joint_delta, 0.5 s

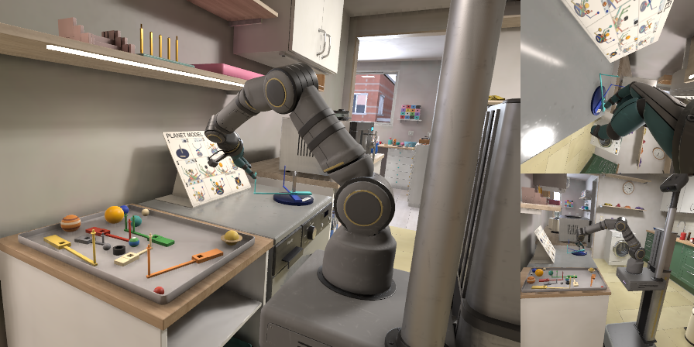R joints -8 32 -32 88 -43 57 41, 464 -276 154, -54 -41 -74, 62 -79 -1, 25, tips 12 14 104, 13 65 105, 5 37 62. Torso joints 526. Base. Camera -36 603 348, 46 -87 -18, -88 -48 5

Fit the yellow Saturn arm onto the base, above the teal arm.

Rt500500500i500500500m500500499 B507647500
